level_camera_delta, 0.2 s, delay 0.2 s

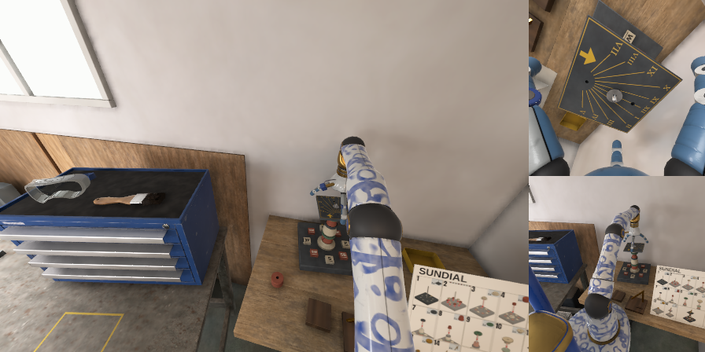R 290 501 577, -1 100 1, 11 -1 99, 142, tips 0 -104 131, 90 52 133, -90 52 133. Base. Camera 771, 0 53 85, 100 0 0

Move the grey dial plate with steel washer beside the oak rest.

R500519500t500509508i489493508m511493508 B500500500
